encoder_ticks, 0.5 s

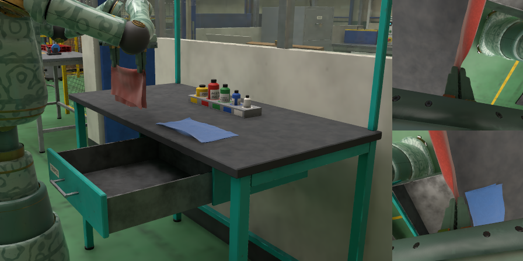R joints 67 28 -61 102 122 -139 28, 455 -129 1054, 1 1 -100, 100 0 1, 2. L joints 68 20 -62 98 122 -141 33, 454 83 1054, 1 0 -100, -100 0 -1, 2. Torso joints 414. Base. Camera -253 -1469 1242, 56 79 -26, 82 -58 0
2813,2369,1354,3209,3435,468,2361,2,2824,2281,1339,3162,3435,438,2418,2,414,0,0,2048

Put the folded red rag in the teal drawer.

2814,2365,1353,3203,3434,467,2361,0,2821,2282,1342,3159,3434,438,2413,0,414,-46,-54,2048
